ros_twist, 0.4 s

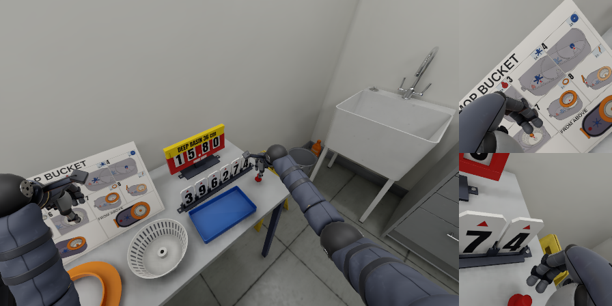R 711 -207 56, 0 7 -100, 99 -11 -1, 29, tips 15 25 125, 24 69 125, 6 69 125, -10 40 66, -22 39 60. L 470 378 222, 0 -1 -100, -92 -39 0, 47, tips 15 -16 124, 24 -78 125, 6 -78 125, -10 -40 66, -21 -38 59. Base. Camera 135 -9 675, 76 -8 -65, -11 -99 0

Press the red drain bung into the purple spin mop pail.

right_twist: {linear: {x: -0.001, y: -0.001, z: -0.066}, angular: {x: 0.00, y: 0.00, z: 0.00}}
right_gripper: {position: 0.029}
right_thumb: {thumb_x: 0.000, thumb_y: 0.000, thumb_z: 0.000}
right_index: {index_x: 0.000, index_y: 0.000, index_z: 0.000}
right_middle: {middle_x: 0.000, middle_y: 0.000, middle_z: 0.000}
right_ring: {ring_x: 0.000, ring_y: 0.000, ring_z: 0.000}
right_little: {little_x: 0.000, little_y: 0.000, little_z: 0.000}
left_twist: {linear: {x: 0.000, y: 0.000, z: 0.000}, angular: {x: 0.00, y: 0.00, z: 0.00}}
left_gripper: {position: 0.047}
left_thumb: {thumb_x: 0.000, thumb_y: 0.000, thumb_z: 0.000}
left_index: {index_x: 0.000, index_y: 0.000, index_z: 0.000}
left_middle: {middle_x: 0.000, middle_y: 0.000, middle_z: 0.000}
left_ring: {ring_x: 0.000, ring_y: 0.000, ring_z: 0.000}
left_little: {little_x: 0.000, little_y: 0.000, little_z: 0.000}
cmd_vel: {linear: {x: 0.000, y: 0.000}, angular: {z: 0.000}}
